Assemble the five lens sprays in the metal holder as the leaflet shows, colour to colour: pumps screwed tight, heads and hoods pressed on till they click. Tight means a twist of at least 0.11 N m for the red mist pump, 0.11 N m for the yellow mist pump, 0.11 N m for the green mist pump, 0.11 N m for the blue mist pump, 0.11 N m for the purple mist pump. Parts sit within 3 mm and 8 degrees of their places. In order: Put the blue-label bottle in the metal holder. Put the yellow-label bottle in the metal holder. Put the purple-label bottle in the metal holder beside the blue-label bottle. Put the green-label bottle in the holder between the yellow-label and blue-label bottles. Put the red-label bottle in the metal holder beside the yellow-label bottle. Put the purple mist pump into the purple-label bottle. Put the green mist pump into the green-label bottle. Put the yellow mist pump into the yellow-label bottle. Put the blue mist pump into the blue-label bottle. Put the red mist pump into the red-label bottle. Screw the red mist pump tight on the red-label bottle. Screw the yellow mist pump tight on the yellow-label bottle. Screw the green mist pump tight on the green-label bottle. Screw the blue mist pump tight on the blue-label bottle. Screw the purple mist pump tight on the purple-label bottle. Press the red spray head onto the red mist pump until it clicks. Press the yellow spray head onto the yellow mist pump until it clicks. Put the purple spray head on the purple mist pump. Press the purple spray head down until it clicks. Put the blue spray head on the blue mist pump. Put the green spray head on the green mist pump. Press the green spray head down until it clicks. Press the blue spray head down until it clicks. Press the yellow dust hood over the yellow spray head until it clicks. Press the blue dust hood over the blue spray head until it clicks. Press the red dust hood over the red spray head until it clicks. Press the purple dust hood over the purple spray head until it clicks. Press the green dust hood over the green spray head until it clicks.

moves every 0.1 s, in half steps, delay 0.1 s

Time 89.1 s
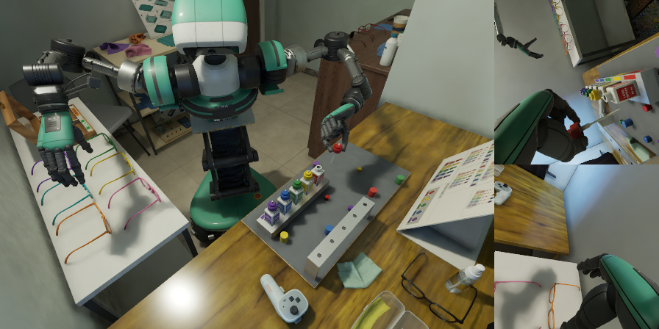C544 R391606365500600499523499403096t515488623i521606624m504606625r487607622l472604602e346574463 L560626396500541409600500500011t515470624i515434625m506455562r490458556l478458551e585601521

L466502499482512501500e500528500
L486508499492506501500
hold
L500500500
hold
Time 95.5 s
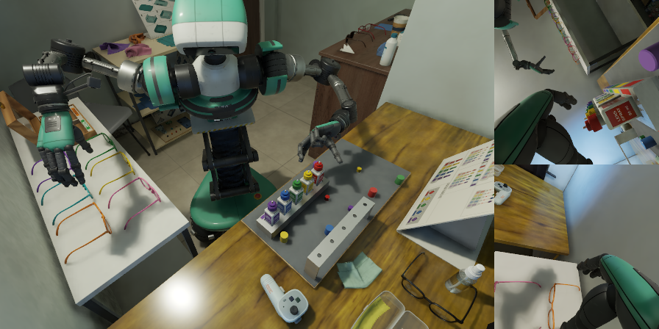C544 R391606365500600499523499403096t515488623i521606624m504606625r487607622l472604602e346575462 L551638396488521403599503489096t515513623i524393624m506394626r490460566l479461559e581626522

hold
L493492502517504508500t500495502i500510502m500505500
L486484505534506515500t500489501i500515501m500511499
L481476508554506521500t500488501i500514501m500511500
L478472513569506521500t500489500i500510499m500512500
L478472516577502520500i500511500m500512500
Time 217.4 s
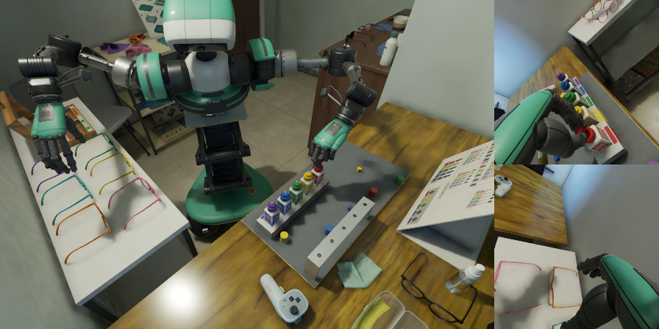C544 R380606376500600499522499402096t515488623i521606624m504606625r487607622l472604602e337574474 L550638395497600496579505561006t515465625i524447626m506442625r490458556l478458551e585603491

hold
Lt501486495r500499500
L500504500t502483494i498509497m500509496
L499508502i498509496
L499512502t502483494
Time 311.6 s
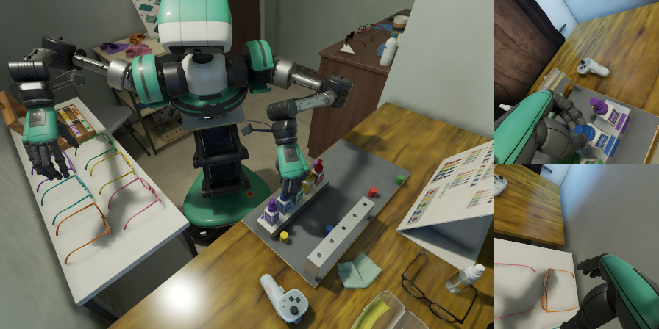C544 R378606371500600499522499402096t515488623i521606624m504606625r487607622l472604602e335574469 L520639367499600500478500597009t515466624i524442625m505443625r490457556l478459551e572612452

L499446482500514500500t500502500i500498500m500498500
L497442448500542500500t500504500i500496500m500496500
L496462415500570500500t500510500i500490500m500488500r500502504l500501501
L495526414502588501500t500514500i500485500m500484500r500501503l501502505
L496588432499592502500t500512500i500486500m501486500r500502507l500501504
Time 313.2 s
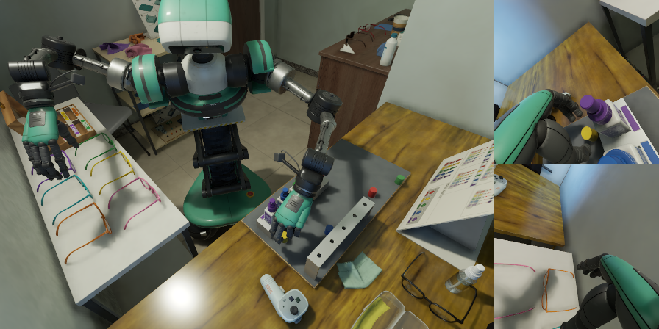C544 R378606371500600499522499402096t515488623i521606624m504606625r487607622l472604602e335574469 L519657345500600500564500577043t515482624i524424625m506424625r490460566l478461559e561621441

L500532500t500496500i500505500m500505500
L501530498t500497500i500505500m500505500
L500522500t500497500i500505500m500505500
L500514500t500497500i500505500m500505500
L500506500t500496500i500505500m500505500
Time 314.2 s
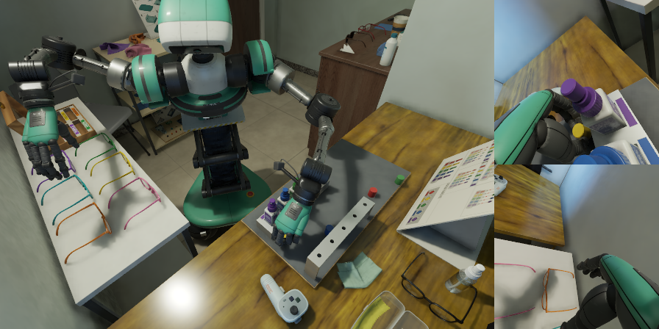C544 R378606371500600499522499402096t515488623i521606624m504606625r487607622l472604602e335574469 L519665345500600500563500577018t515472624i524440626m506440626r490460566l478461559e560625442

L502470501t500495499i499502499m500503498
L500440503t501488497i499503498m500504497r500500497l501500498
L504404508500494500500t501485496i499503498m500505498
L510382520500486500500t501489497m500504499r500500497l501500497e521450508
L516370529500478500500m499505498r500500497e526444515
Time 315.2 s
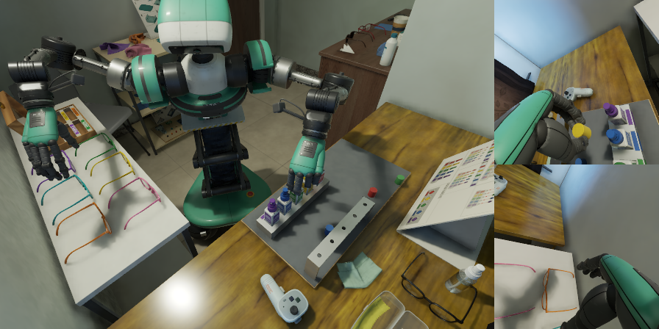C544 R378606371500600499522499402096t515488623i521606624m504606625r487607622l472604602e335574469 L529625362500600499537501593015t515470624i524441625m506441625r490460559l479460554e572610452

L558508606503478500500
L547518590502484501500
L530528560502490501500r499499499l500499499
L516532532
L506522512503498500500
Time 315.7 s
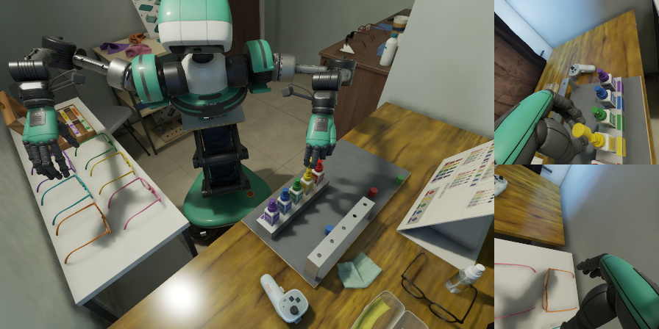C544 R378606371500600499522499402096t515488623i521606624m504606625r487607622l472604602e335574469 L540629385500600499521501598015t515470624i524440625m506441625r490459557l478459552e582608479

Lr500499499
hold
L500500500
hold
hold
L501500498
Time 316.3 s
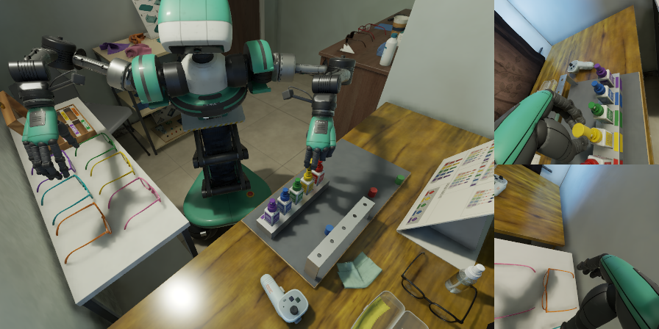C544 R378606371500600499522499402096t515488623i521606624m504606625r487607622l472604602e335574469 L541631386500600500521500598015t515470624i524440625m506441625r490458556l478458551e582608481

hold
hold
hold
L500504500498500506500
L500508500497500510500
L500514500
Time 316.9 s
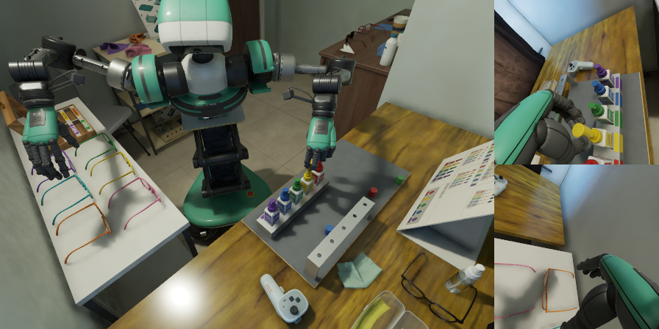C544 R378606371500600499522499402096t515488623i521606624m504606625r487607622l472604602e335574469 L541631385499600500521500598015t515470624i524440625m506441625r490458556l478458551e582608482

L500518500
L500522500
L500522500
L502520501
L502516501
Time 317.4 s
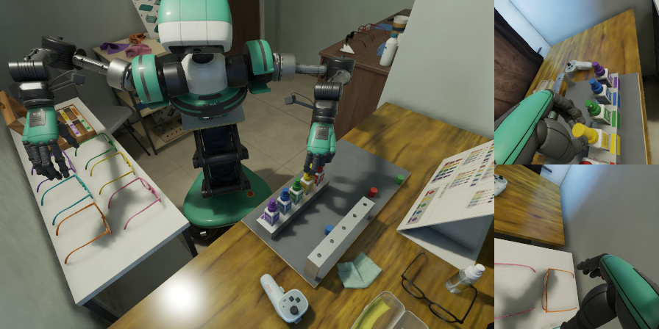C544 R378606371500600499522499402096t515488623i521606624m504606625r487607622l472604602e335574469 L541636385496600499521502598015t515470624i524440625m506441625r490458556l478458551e583608484

L500508500
hold
hold
L499500502
Lt500485495i498508497r500499499
L500504500t500484495m500508497
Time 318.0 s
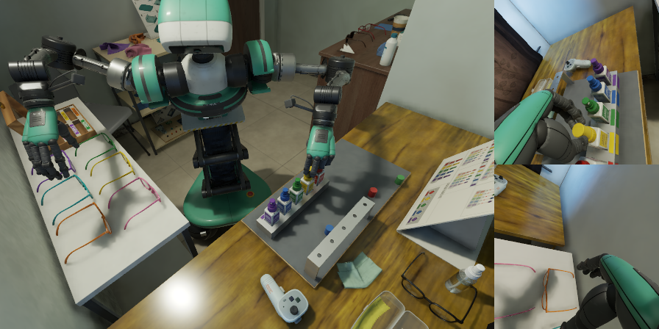C544 R378606371500600499522499402096t515488623i521606624m504606625r487607622l472604602e335574469 L541638385496600499521502598015t515470624i524440625m506441625r490458556l478458551e583609485

L500510500
L502512501i499508497
L502516501
L502520501t501484495m499508497
L500522500
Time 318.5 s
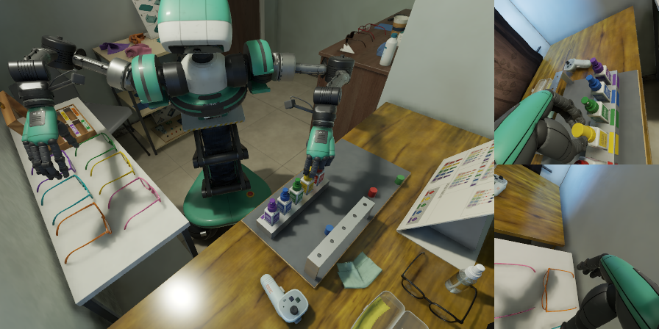C544 R378606371500600499522499402096t515488623i521606624m504606625r487607622l472604602e335574469 L541639385496600498521503598015t515470624i524441625m507441625r490457556l478458551e583609485

L501500498
L502498501
hold
hold
hold
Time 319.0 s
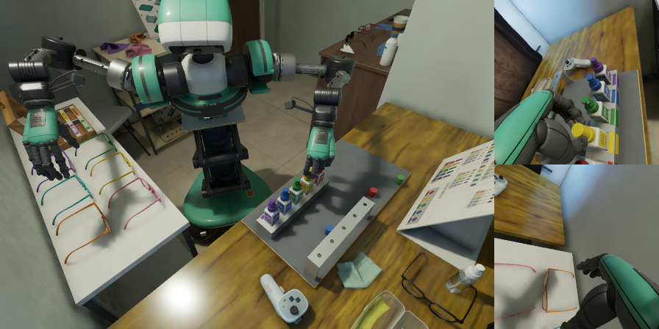C544 R378606371500600499522499402096t515488623i521606624m504606625r487607622l472604602e335574469 L541639385496600499521502598015t515470624i524441625m506441625r490457556l478458551e583609485

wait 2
L500500500t501492498i499504499m500504499
L500498500t499500500i500501500m500501500
Lt500501500i500499500m500499500
L500494500t500501500i500498500m500498500
L502474497500494500500t500501500i500497500m500497500
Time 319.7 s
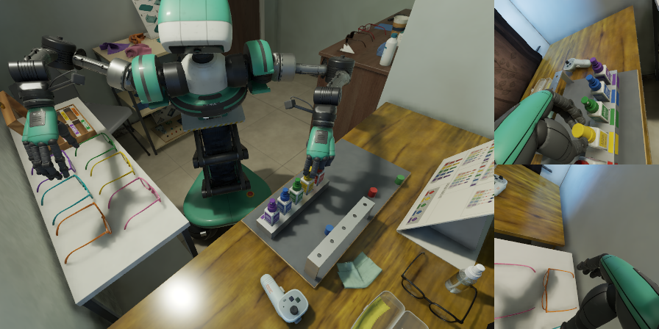C544 R378606371500600499522499402096t515488623i521606624m504606625r487607622l472604602e335574469 L541639385496600499521502598018t514472624i524440625m506440626r490457556l478458551e583609485

L506454489500484503500t500502500i500497500m500497500
L512448464501454506500t500508500i500491500m500490500r500502504l501502502
L520454440501422506500t500513500i500485500m500485500l501502503
L524470428500404507500t501509500r500502507l500502506
L523486430497400508500e473502410
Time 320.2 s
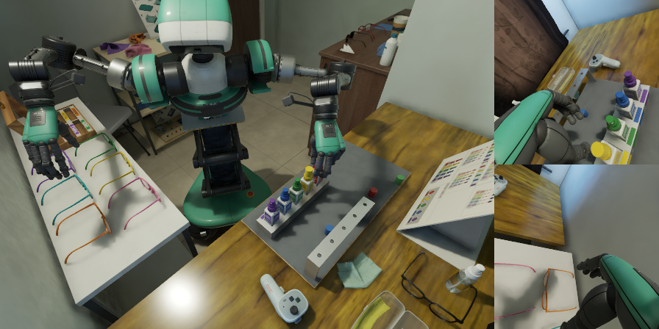C544 R378606371500600499522499402096t515488623i521606624m504606625r487607622l472604602e335574469 L544629376492600498481501598041t514482624i524427625m506426626r490459559l479460554e581609476

L521500436495400506500i499498500r500500504
L519508444494398505500r500500502l501500502
L514520451494398505500r500500502
L511530458493400502500r500500502l501500502e445506414
L508542466493400502500l500500501e440510420
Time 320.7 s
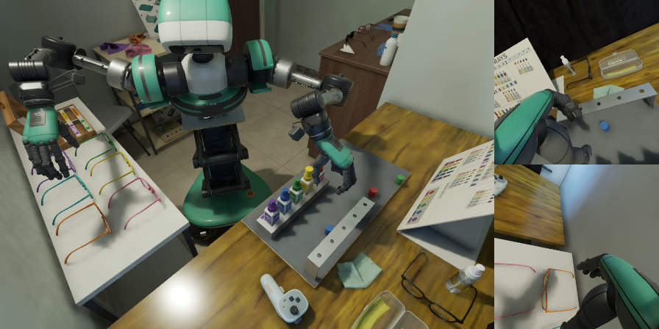C544 R378606371500600499522499402096t515488623i521606624m504606625r487607622l472604602e335574469 L549630361491599486411499545047t515484624i523422625m506422626r490460565l479461559e572611452

L506552472492400501500e437502428
L502566477493400500500e437476433
L503570480492404497500e437458438
L506572482494414495500e430476443
L504568481494428495500e427502451
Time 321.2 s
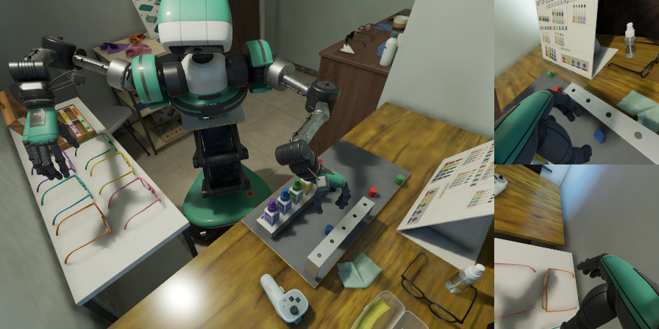C544 R378606371500600499522499402096t515488623i521606624m504606625r487607622l472604602e335574469 L551646354508597478408498460047t515484624i523422625m506422626r490460566l479461560e556608434

L502560487495454496500e445516467
L503548492497478498500
L504524498
L502510501500498500500
hold
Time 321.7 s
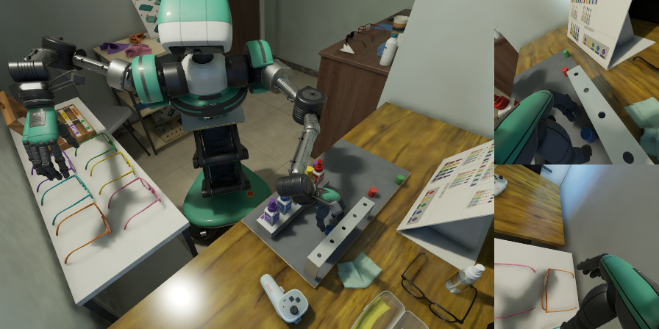C544 R378606371500600499522499402096t515488623i521606624m504606625r487607622l472604602e335574469 L552658351516597479424498435047t515484624i523422625m506422626r490460566l479461560e544610426

hold
hold
hold
L501512498t500495500i500504500m500506499
L502526497
L504534495i500504500m500505500
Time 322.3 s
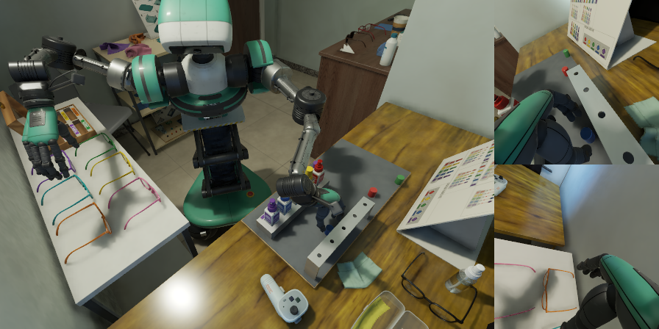C544 R378606371500600499522499402096t515488623i521606624m504606625r487607622l472604602e335574469 L552659351516597480424499435045t515483624i523423625m506424625r490460566l479461560e544611426

L502530497497500500500t500496500i500504500m500504500
L501522498i500504500m500504500
L501514498t500497500i500504500m500505500
Lt500497500i500504500m500504500
Lt499496500i500504500m500504500
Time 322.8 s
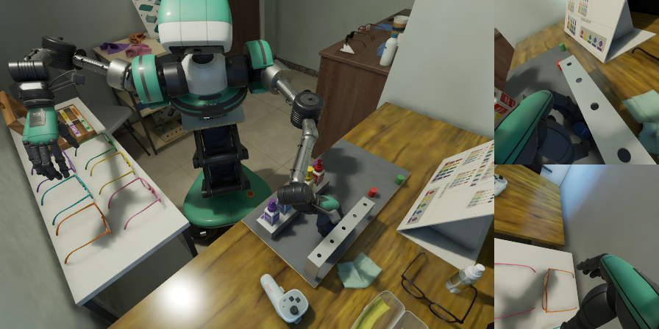C544 R378606371500600499522499402096t515488623i521606624m504606625r487607622l472604602e335574469 L553666350515596478424498435031t516477624i523430625m506432625r490460566l479461560e542614426

Li500504500m500504500
Lt500496500i500504500m500504500
Lt500496500i500504500m500504500
L499496502t500496500i500504500m500504500
L498474503t500501500i500504500m501500500
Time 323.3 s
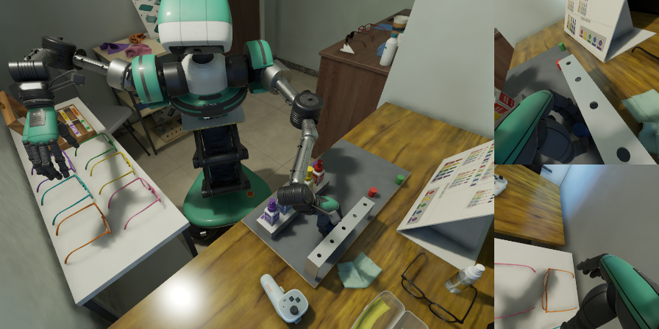C544 R378606371500600499522499402096t515488623i521606624m504606625r487607622l472604602e335574469 L553666350515596478424498435020t515472624i523437625m506438625r490460566l479461560e542614426

L494448508500506500500t500501500i500505500m500499500
L478432516500528500500t500495499i500501500m500502499
L458428526500552500500t501488497i500502499m500505498r500500498l500500498e564466538
L449430532500574500500t502483496i499504498m500507498r500500497l501500497e573464549
L449434532503588500500i499506497m500507497r500500497e575464561
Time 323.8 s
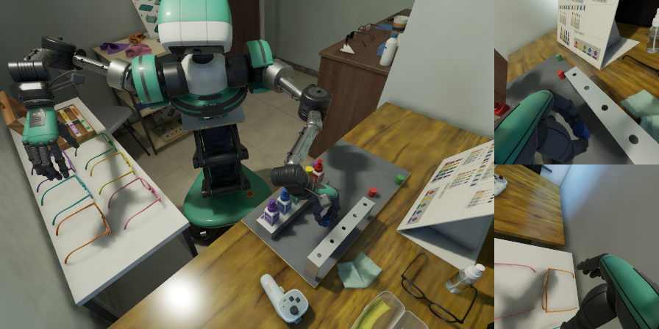C544 R378606371500600499522499402096t515488623i521606624m504606625r487607622l472604602e335574469 L548654353511596475413498451017t515471624i524439626m506439625r490460566l479461559e551609430

L451438529503596500500i499507497m499508497r500500497l501499497e569470561
L454438525500596500500r500500497e563474567
L454438525500596500500t500487496r500500497l500500498e555478566
L452436527500594500500r500500497l500500498e547480565
L447448528500586500500e537490555
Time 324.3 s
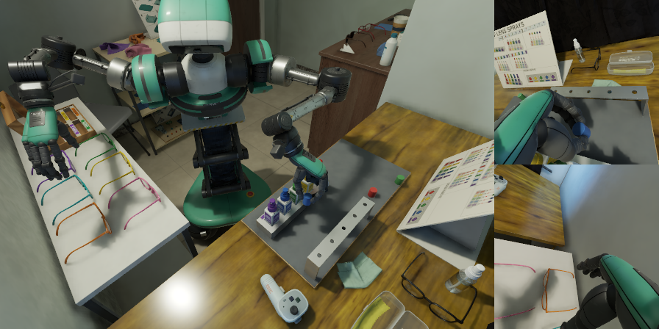C544 R378606371500600499522499402096t515488623i521606624m504606625r487607622l472604602e335574469 L534637360491596475405499532015t516470624i524439625m506440625r490460561l479460555e568601447

L445458527499574502500r500499497l500499498e527492545
L453488523502554501500
L469510514502530501500
L485518506500514503500r499499499l500499499
L497508500499504502500
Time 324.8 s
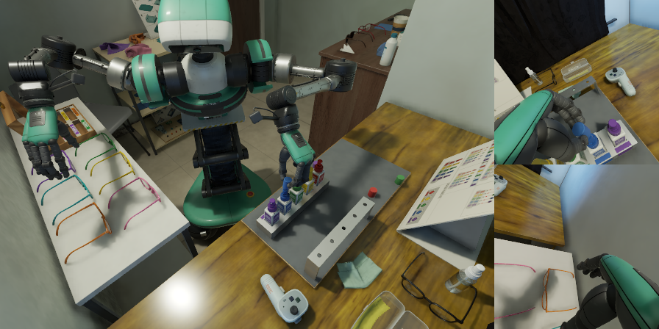C544 R378606371500600499522499402096t515488623i521606624m504606625r487607622l472604602e335574469 L522630367480597484437500578015t516470624i524439625m506440625r490459557l479459552e574600456

hold
Lr500498499
hold
L498500499502500497500
L498502499506500492500
L498502499508500489500
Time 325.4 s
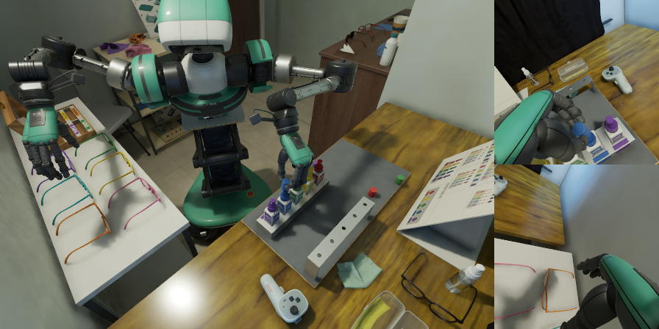C544 R378606371500600499522499402096t515488623i521606624m504606625r487607622l472604602e335574469 L521632367479597484439500579015t516470624i524439625m506440625r490457556l478459551e574600456

L497504498507500488500
L498508499504500491500
L500514500
L500520500
L500524500
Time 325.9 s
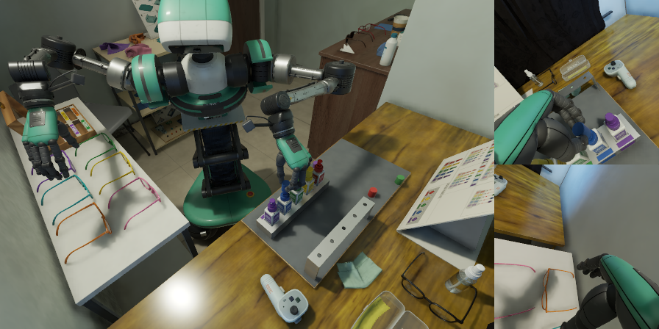C544 R378606371500600499522499402096t515488623i521606624m504606625r487607622l472604602e335574469 L521634367487599489439501579015t516470624i524439625m506440625r490457556l478459551e572600452

L500522500t499487496
L502518501
L499510502
hold
hold
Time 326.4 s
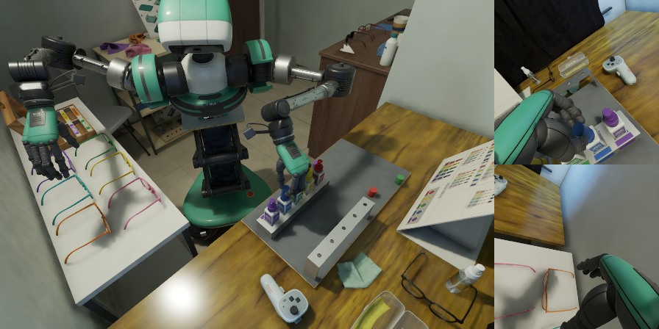C544 R378606371500600499522499402096t515488623i521606624m504606625r487607622l472604602e335574469 L521639367487599489439501579015t515470624i524439625m506440625r490457556l478459551e572602453

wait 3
L500498500
hold
hold
Lt500486496
L500502500t500483495i498508498m500509496
L499506502
L499510502
L499514502
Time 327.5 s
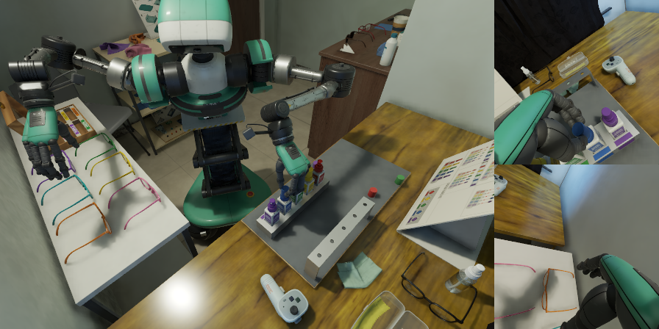C544 R378606371500600499522499402096t515488623i521606624m504606625r487607622l472604602e335574469 L521639367487599489439501579015t515470624i524439625m506440625r490457556l478459551e572602453

L499518502
L499520502
L500520500
L500500500
hold
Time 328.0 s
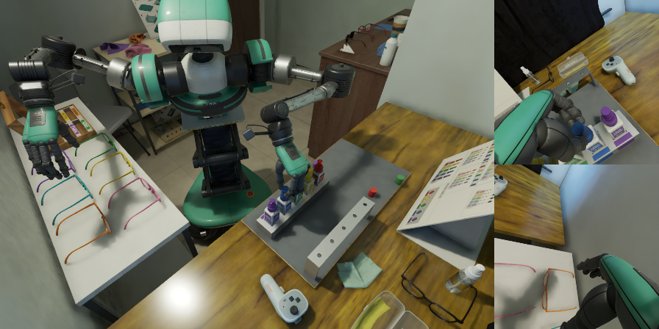C544 R378606371500600499522499402096t515488623i521606624m504606625r487607622l472604602e335574469 L521640367487598488439502579015t515470624i524440625m506440624r490457556l478459551e572603453

hold
hold
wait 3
Lt501491498i499504499m500504499
L499500502t501500500i500501500m500501500
L499498502t500501500i500499500m500499500
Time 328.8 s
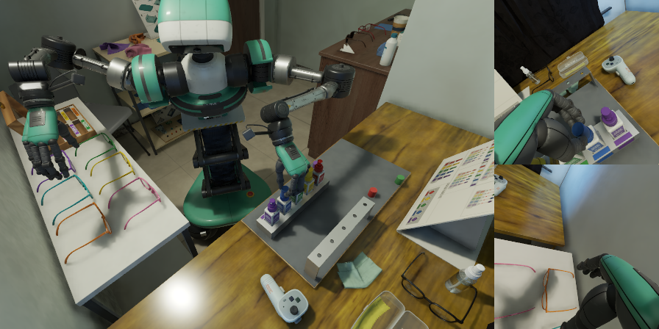C544 R378606371500600499522499402096t515488623i521606624m504606625r487607622l472604602e335574469 L521639367487599489439501579015t514470624i523439625m506440625r490457556l478459551e572603452

L502494501t500501500i500498500m500498500
L510474503t500501500i500498500m500498500
L526454505t500502500i500497500m500497500
L568456516501498498500t500508500i500491500m500491500r500502503l500501502
L611472528505498496500t500512500i500487500m500486500r500501503l501502505
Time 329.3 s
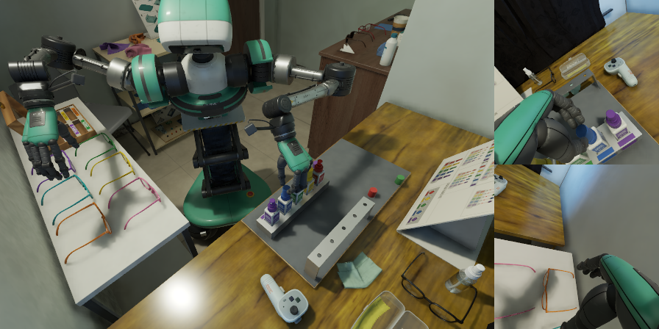C544 R378606371500600499522499402096t515488623i521606624m504606625r487607622l472604602e335574469 L523635367487599489439501579021t515473624i524436625m506437625r490457556l478459551e573601454

L636488534506498495500t500509500i500489500r500502506l500501504e539498589
L642496534506498495500r500501504e531500586
L640498532505498494500l500500502e523500580
L638500533505498494500r500500502
L638502533505498494500r500500502
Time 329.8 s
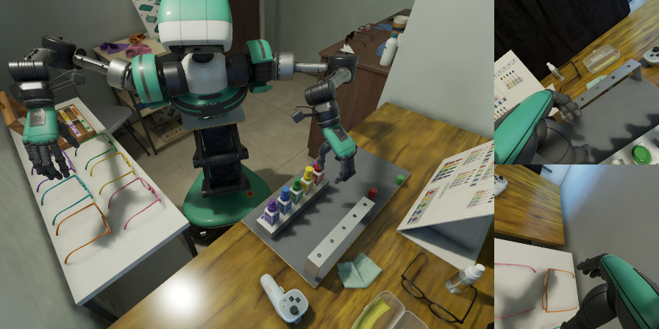C544 R378606371500600499522499402096t515488623i521606624m504606625r487607622l472604602e335574469 L556631375491599493437500578046t515484625i524423625m506423625r490459562l478460556e581601474

L638510533508498493500r500500502l500500502
L624540531508496493500r500500502
L604572525505496494500
L574594518504498495500l501500501
L546598512504498495500r500501501
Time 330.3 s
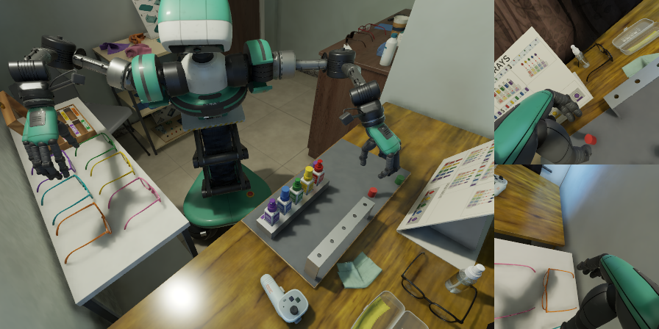C544 R378606371500600499522499402096t515488623i521606624m504606625r487607622l472604602e335574469 L590639383497600499436499577046t515484625i524423625m506423625r490459565l478460559e583603487

L521584506l501501501
L509562502
L502532501
hold
hold
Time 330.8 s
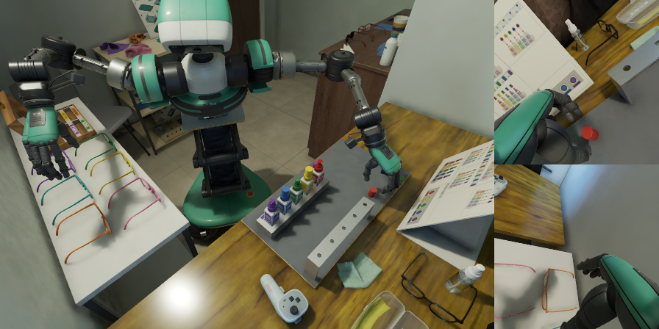C544 R378606371500600499522499402096t515488623i521606624m504606625r487607622l472604602e335574469 L596658384499600500435499576046t515484625i524423625m506423625r490460566l479461560e583606489

hold
L501514498498500499500t500495500i500505500m500505500
L503526500
L502532501t500495500i500505500m500505500
L500528500t500495500i500505500m500504500
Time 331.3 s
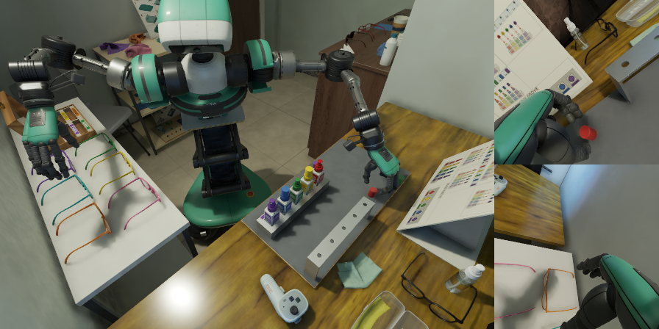C544 R378606371500600499522499402096t515488623i521606624m504606625r487607622l472604602e335574469 L597660384499600500435500576039t515480625i524427625m506427625r490460566l479461560e583606489

L498522499t500495500i500505500m500504500
L500514500t500495500i500505500m500504500
L500506500t500495500i500505500m500504500
Lt500495500i500505500m500504500
Lt500495500i500505500m500504500
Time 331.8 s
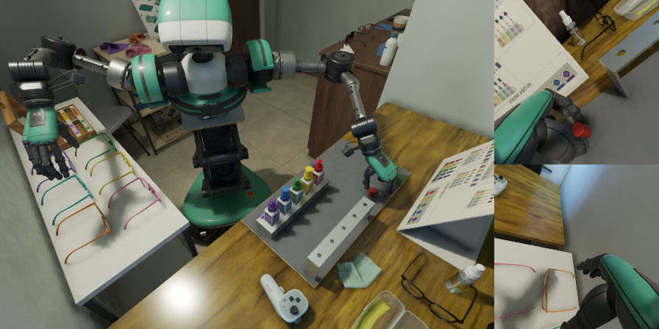C544 R378606371500600499522499402096t515488623i521606624m504606625r487607622l472604602e335574469 L597666384499600499435500576025t515473625i524434625m506433625r490460566l479461560e583607489

Lt500495500i500505500m500504500
Lt500499500i500501500m500505500
L500494500m500505500
L500470500t501494498i499504499m500501499
L493440502500504500500t501488496i499506498m500502498r500499498l500499498
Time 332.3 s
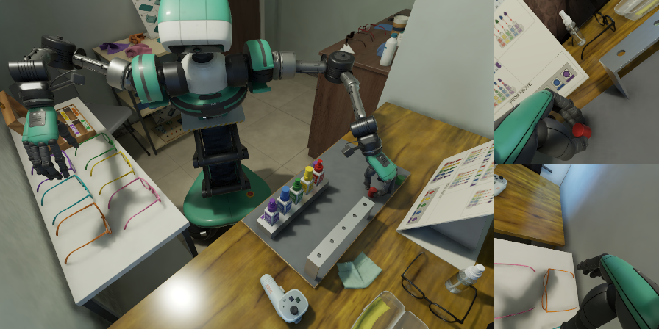C544 R378606371500600499522499402096t515488623i521606624m504606625r487607622l472604602e335574469 L597665384499600499435500576018t515471625i524438626m506439626r490460566l479461560e583607489

L461420508500518500500t501486496i499506498r500500497l501500497
L422414517500534500500t501488497m500504498r500500497l501500497
L399414522500548500500i499507498m500505498r500500497l501500497
L392418524500556500500t501488497i499508498m500506498r500500497
L388418523502560501500t502486496i499509498r500500497l500500498
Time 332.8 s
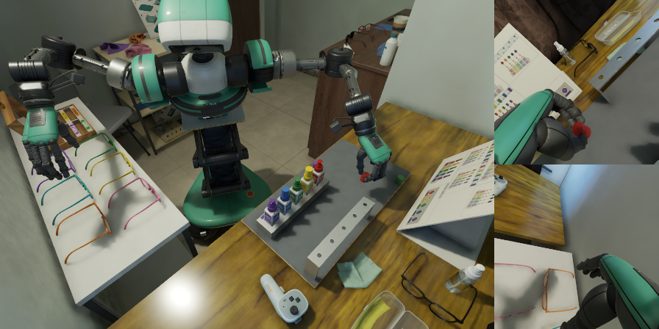C544 R378606371500600499522499402096t515488623i521606624m504606625r487607622l472604602e335574469 L583646387500600499453501588015t515468624i524438626m506438625r490460563l479461556e583604494

L388422523502560501500t502485496m500506498r500500497l500500498
L395436524502552501500l500500498
L407458521502540501500r500499497l500499498
L432488514502524501500
L460512507500512503500
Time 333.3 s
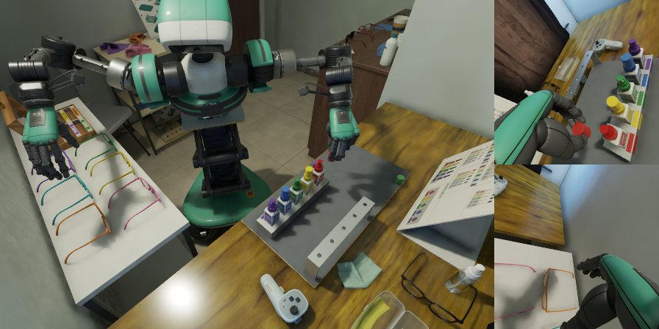C544 R378606371500600499522499402096t515488623i521606624m504606625r487607622l472604602e335574469 L556629394501600499498501600015t515468624i525439626m506438625r490460558l479460553e583602496

L483516502500506503500i498509497r499499499l500499499
hold
hold
Lr500498499l500499499
L499500502
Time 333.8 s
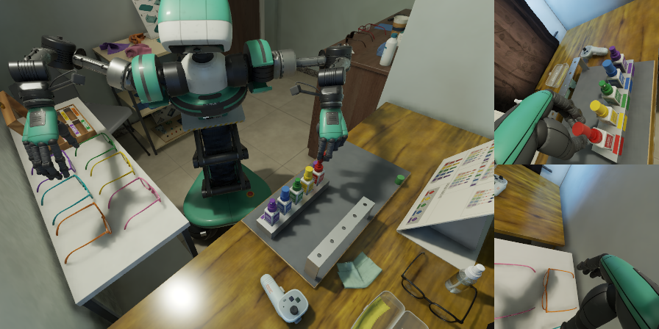C544 R378606371500600499522499402096t515488623i521606624m504606625r487607622l472604602e335574469 L551631395500600500504500600015t515468625i524439626m506438625r490458557l478459551e583602496

L500502503496500505500
L502506504494500508500
L503512502495500506500
L502518501
L500522500
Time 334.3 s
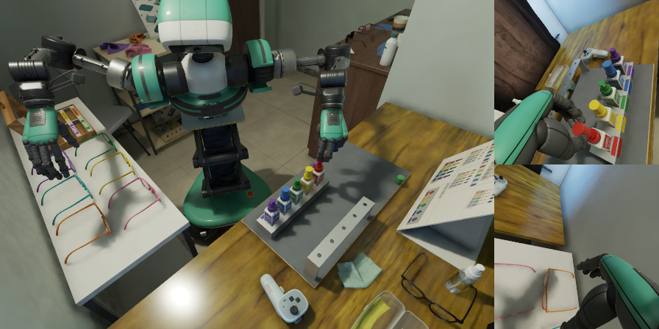C544 R378606371500600499522499402096t515488623i521606624m504606625r487607622l472604602e335574469 L551633395496600497504503600015t515468625i524439626m506438625r490457556l478458551e583602499

L499522502
L499520502
L500516500
L500508500t503486495
hold
